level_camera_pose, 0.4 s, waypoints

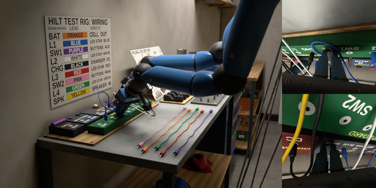R -114 329 1339, -66 75 -12, 18 0 -98, 11. L -89 329 1182, -43 75 50, -76 0 -65, 11. Base. Camera 1236, 0 22 98, 100 1 0
R472582585434575488518500402011 L478582545457575550424500435011 B500500500

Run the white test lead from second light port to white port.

R472582585434574488518500402026 L478582546457575550424500435026
